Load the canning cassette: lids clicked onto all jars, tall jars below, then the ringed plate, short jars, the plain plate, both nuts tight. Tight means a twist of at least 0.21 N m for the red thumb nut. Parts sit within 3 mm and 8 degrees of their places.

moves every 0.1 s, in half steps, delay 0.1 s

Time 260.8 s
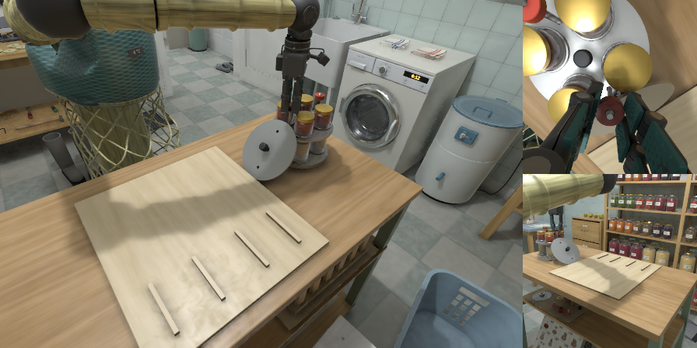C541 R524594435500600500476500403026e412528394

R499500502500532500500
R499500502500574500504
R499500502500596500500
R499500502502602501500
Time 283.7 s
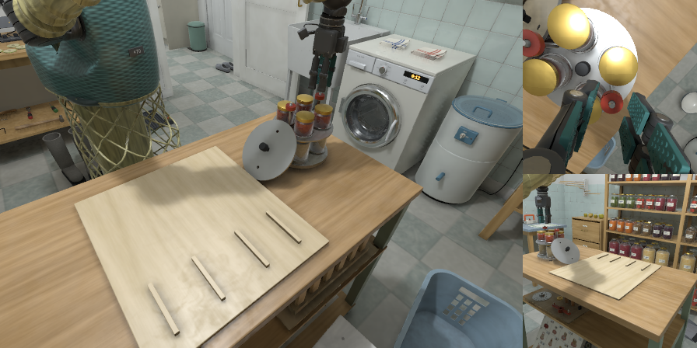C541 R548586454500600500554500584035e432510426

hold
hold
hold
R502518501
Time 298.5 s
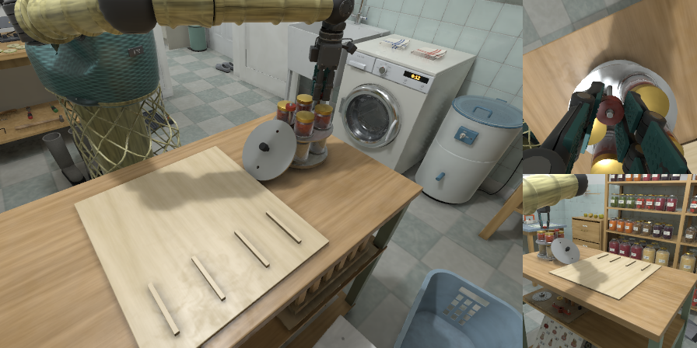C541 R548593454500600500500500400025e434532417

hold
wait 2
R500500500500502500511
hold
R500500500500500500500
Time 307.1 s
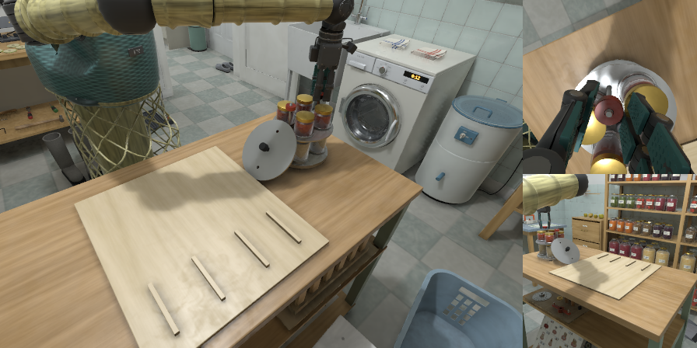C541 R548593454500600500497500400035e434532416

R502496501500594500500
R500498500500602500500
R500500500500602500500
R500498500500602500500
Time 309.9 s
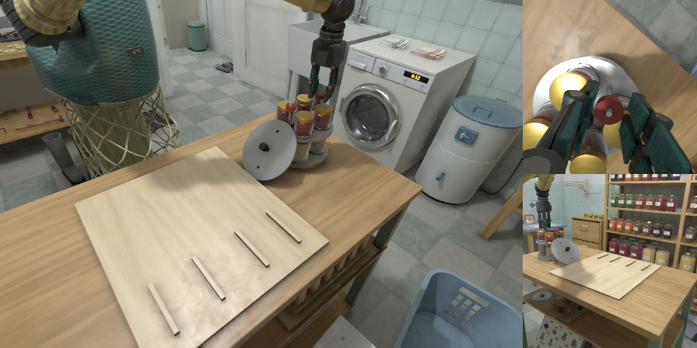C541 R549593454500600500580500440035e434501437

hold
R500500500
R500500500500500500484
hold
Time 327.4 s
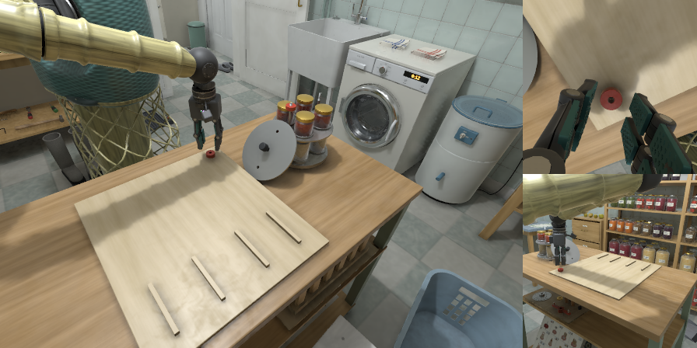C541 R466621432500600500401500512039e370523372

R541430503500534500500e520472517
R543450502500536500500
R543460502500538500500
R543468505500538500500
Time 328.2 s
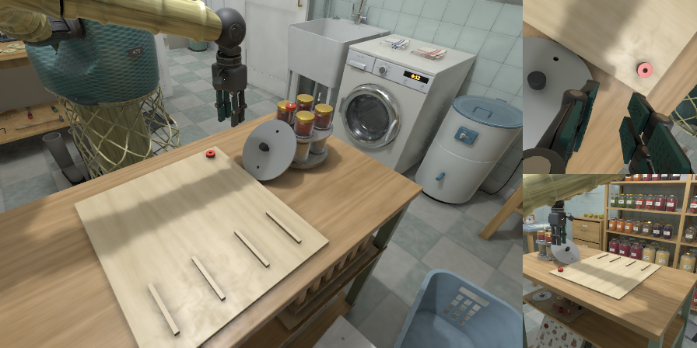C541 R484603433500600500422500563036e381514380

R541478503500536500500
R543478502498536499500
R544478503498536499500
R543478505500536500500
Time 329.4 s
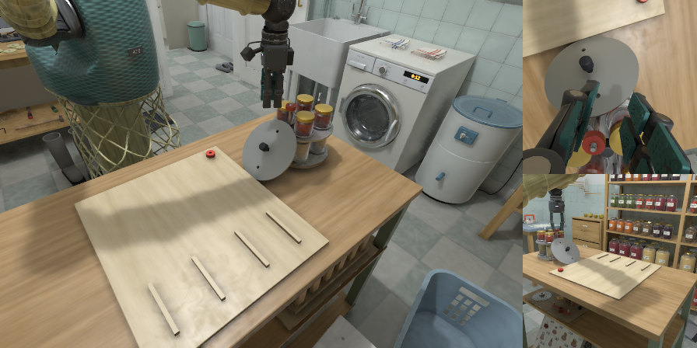C541 R512589435500600500495500600036e401504396

R543480502500536500500
R541484501498536499500
R540488502498536499500
R533496504500528500500
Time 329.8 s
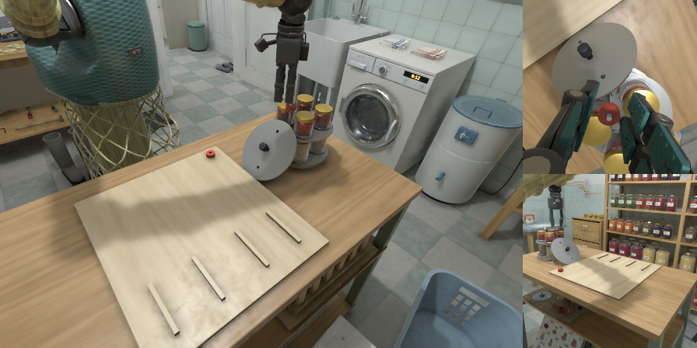C541 R521585435500600500522500597036e408503402

R522506502500518500500
R510508501498510499500
hold
hold
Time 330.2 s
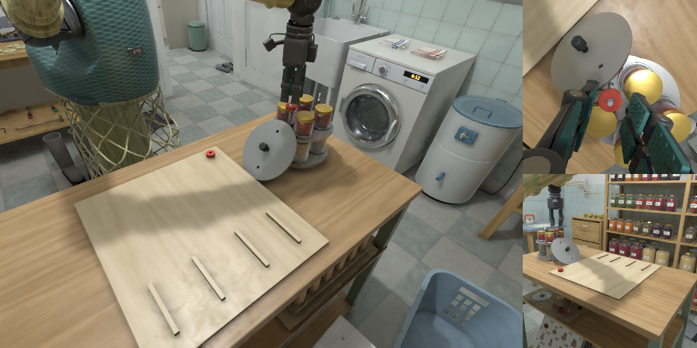C541 R524586435500600499531501595036e411503405

hold
R503516500
R503532500
R502536501
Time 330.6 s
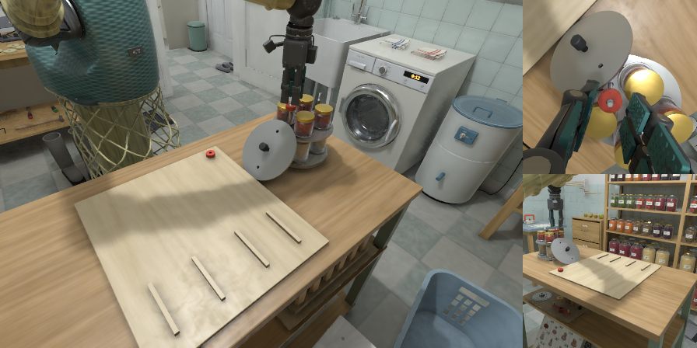C541 R525589435500600499531501595036e412505404

R500528500
R500514500501500498500
R499504502
hold
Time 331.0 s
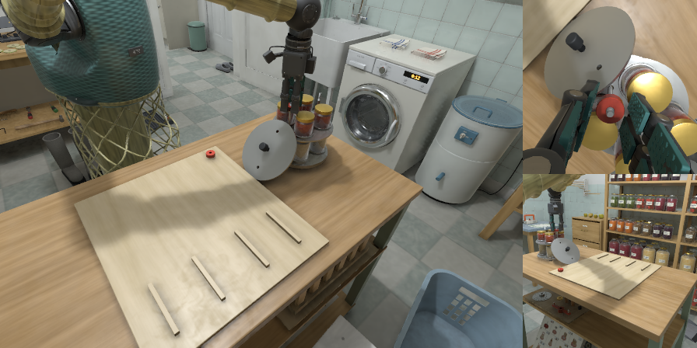C541 R525593435500600500531500595036e412506404

hold
R500498500500540500500
R500500500500582500500
R502498501500598500500
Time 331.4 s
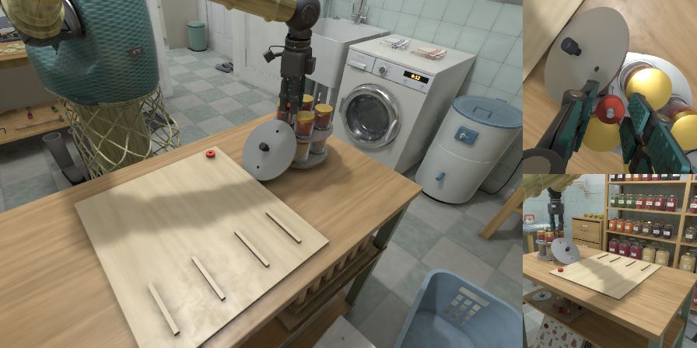C541 R525593435500600500558500582036e412504405

R500500503502600501500
R500500500502600501500
R498500499500598500500
R500498500499598502500
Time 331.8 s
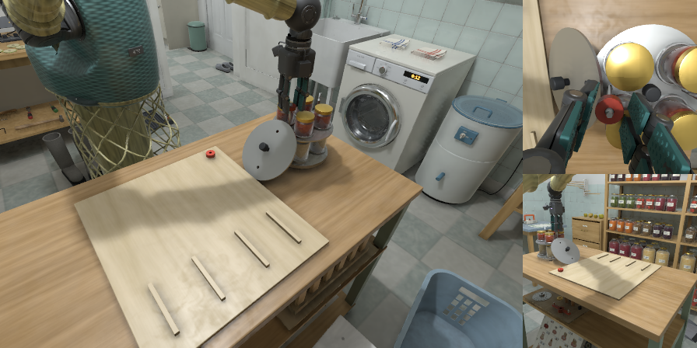C541 R525594435500600500598500520036e413497411

R500498503500600500500
R502500501500600500500
R500500500500596500500
R498498499500580500500
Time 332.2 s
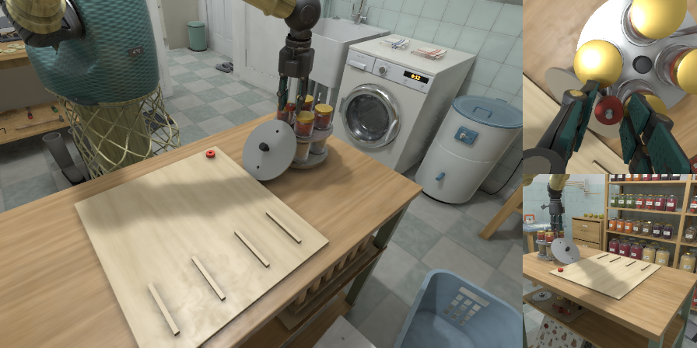C541 R525594435500600500586500448036e414490418

R499498502500560500500
R500498500500532500500
R500500500
hold
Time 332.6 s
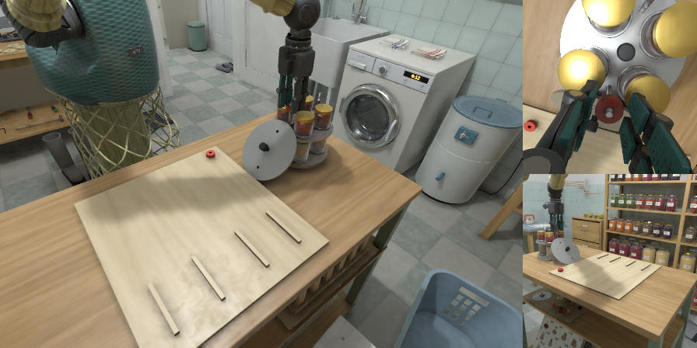C541 R525593435500600500568500427036e415488421

R499500502499500502484
hold
R502500501
hold
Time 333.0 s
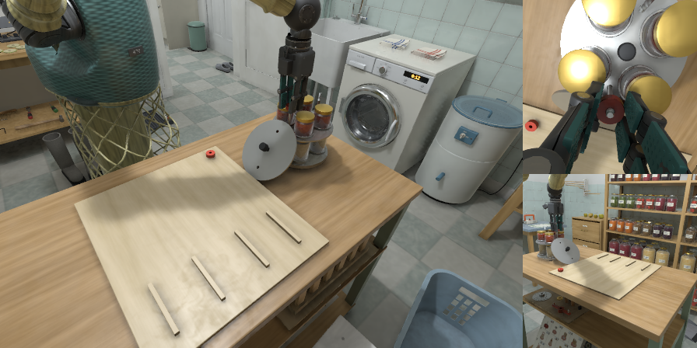C541 R524593435500600500568500426026e415488422

R500500500501496498500
R500500500501480498500
R500500500500462500500
R500500500500452500500
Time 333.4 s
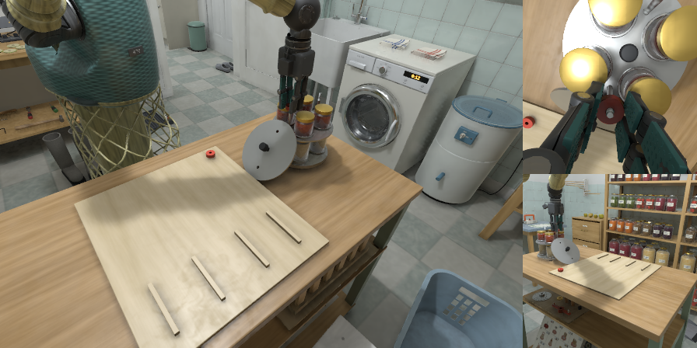C541 R524593435500600500577500436025e415489420

R502500501500452500500
R502500501500452500500
R502500501500448500500
R502498501500430500500
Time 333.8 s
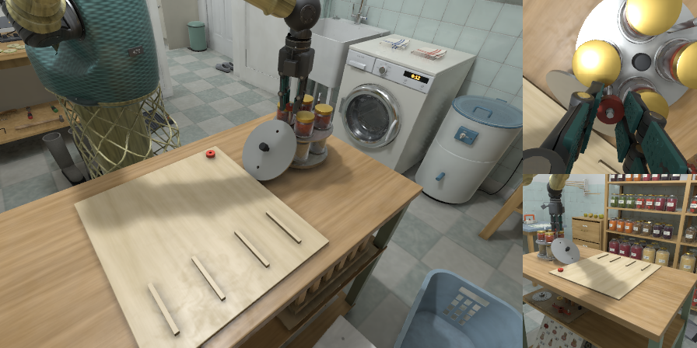C541 R524593435500600500595500469026e414493416

R502498501501408498500
R500498500501398498500
R500498500500398500500
R502498501500398500500
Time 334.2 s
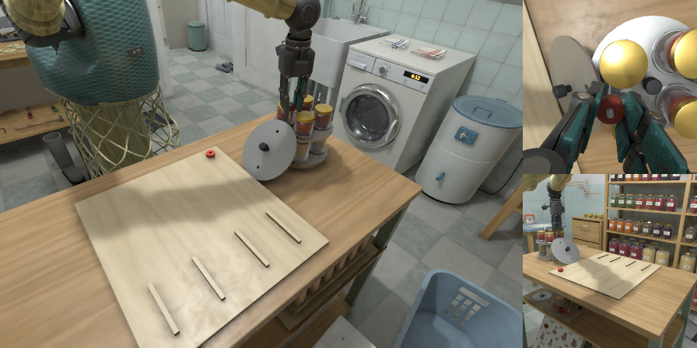C541 R525593435500600499592500539025e413500409

R502498501501396498500
R502498501503396500500
R502498501500398500500
R502498501500398500500
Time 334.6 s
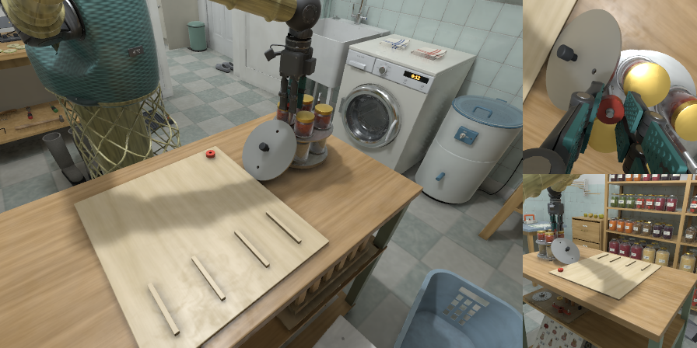C541 R525593435500600500538500593025e412507403

R502498501500396500500
R500498500501396498500
R500498500501398498500
R500498500500398500500
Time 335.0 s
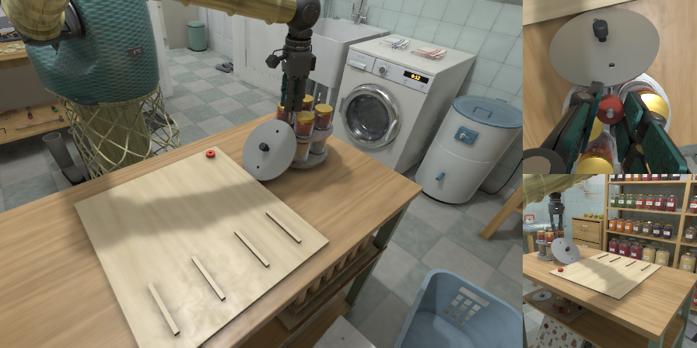C541 R525593435500600500462500592025e412514399

R502498501500396500500
R502498501500396500500
R500498500500396500500
R500496500500398500500
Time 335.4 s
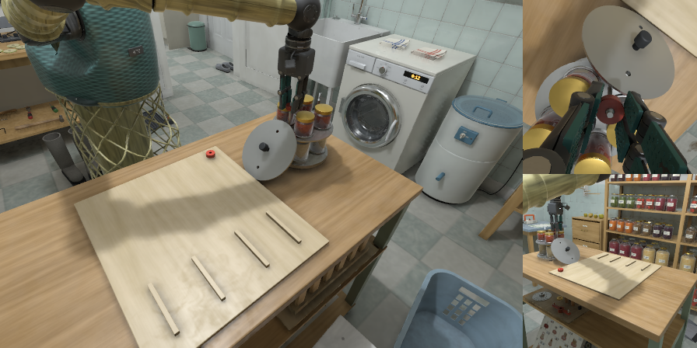C541 R525593435500600500408500539025e412519397

R500496500500398500500
R502496501500396500500
R502496501500396500500
R502496501500398500500
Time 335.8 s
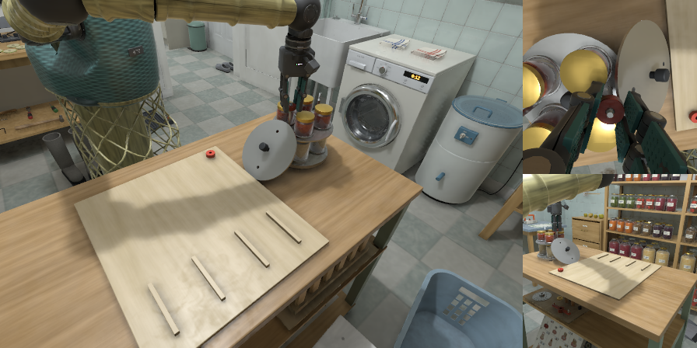C541 R524593435500600500407500463025e412524395

R502496501500398500500
R501496498500396500500
R503496500498400499500
R503496500498416499500
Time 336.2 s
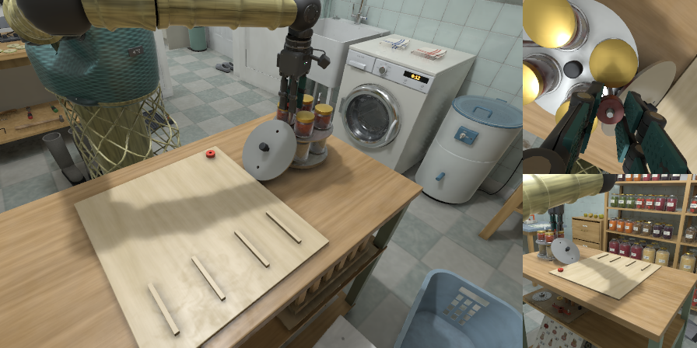C541 R524593435500600500459500409025e412528394

R503496500500438500500
R502496501500466500500
hold
hold
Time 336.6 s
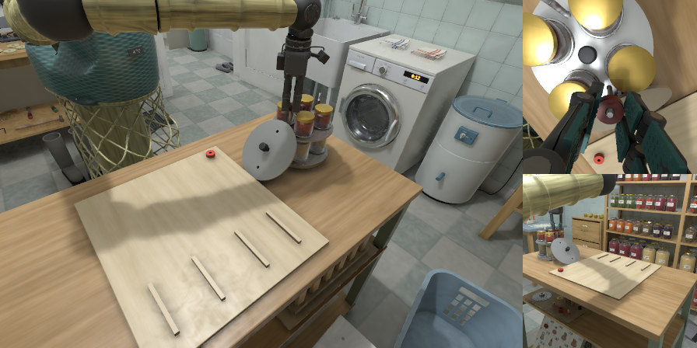C541 R524593435499600500488500401025e412530394

R500500500500500500500
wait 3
R500500500500500500510
hold
hold
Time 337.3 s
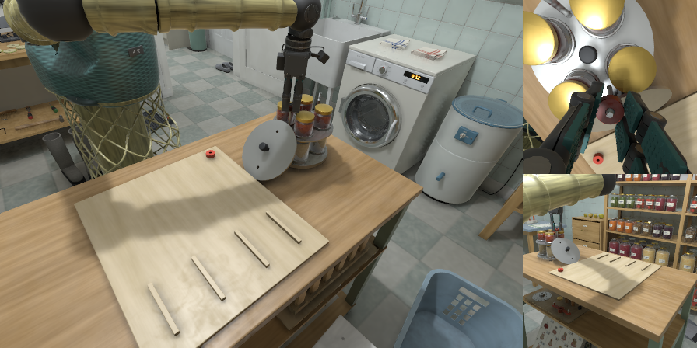C541 R524593435499600500488500401034e412530394

hold
R500498503500504500500
R500498503498538499500e497462510
R502498501498578499500
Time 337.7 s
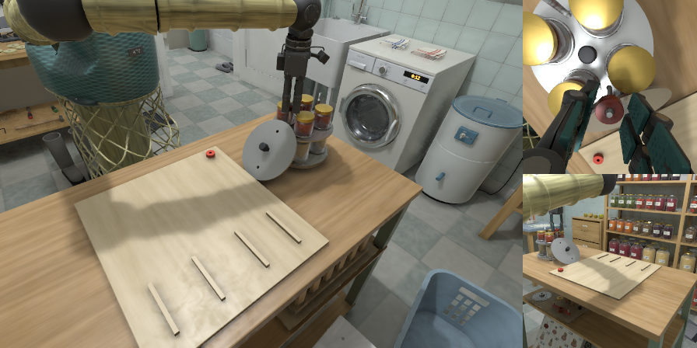C541 R525594435499600500484500401036e412527394

R502494501500600500500
R500500500500606500500e499472510
R501500498500606500500
R499498502500604500500
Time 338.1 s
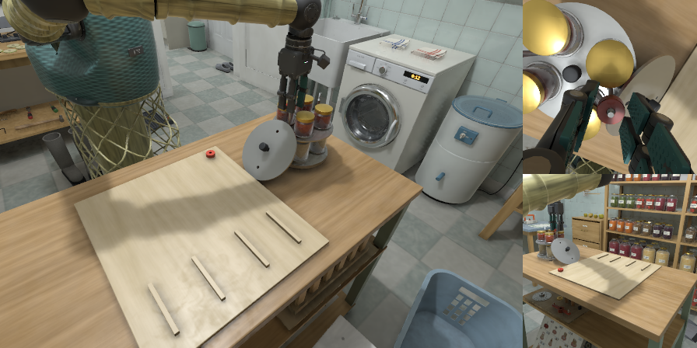C541 R525593435500600500421500439036e412520397

R500498503501606498500
R500500500500606500500
R498500499500606500500
R500498500500606500500
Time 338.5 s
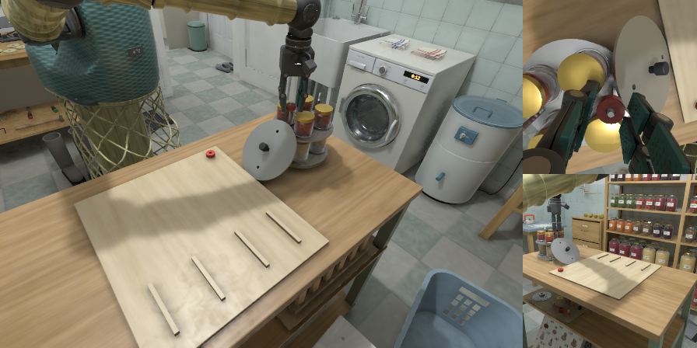C541 R525593435500600500401500514036e412514399

R499498502500606500500
R500500500500604500500
R502500501500604500500
R500500503500606500500
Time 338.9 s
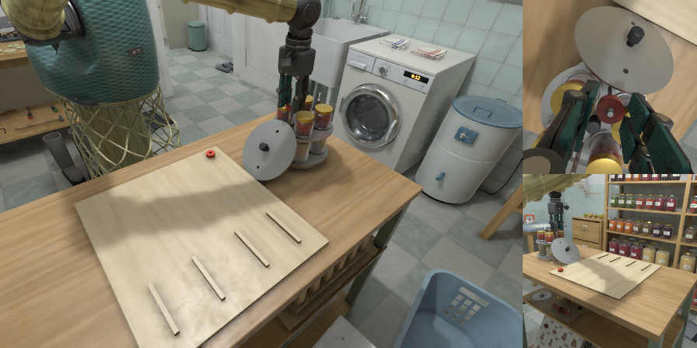C541 R525593435500600500440500580036e412509403

R500498500500606500500e501462524
R498498499500606500500
R500498500500600500500
R499500502500594500500e501482514
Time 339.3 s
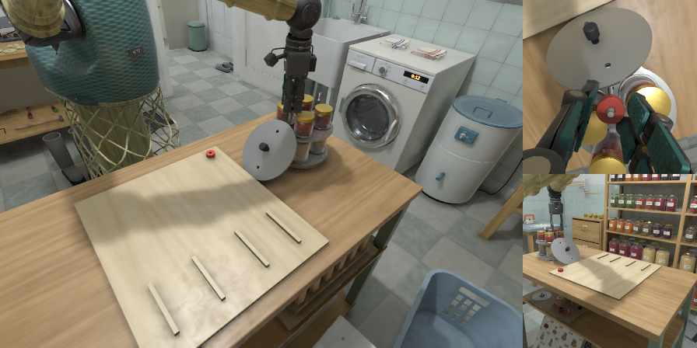C541 R525593435500600500516500599036e413501408

R500500500500596500500
R500500500500600500500
R500498503500604500500
R500498503500606500500
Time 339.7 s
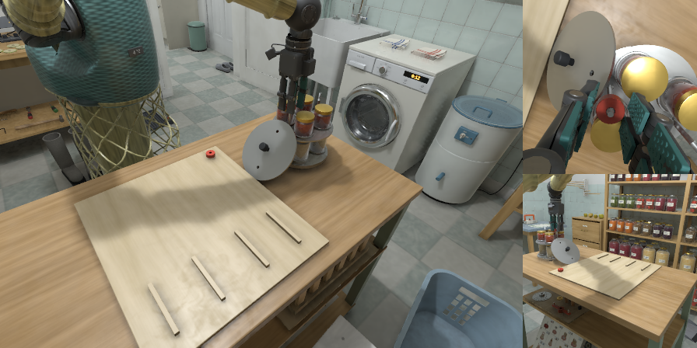C541 R525593435500600500578500562036e413496412

R500498500500606500500
R500500500500606500500
R500500500499606502500
R499498502499604502500
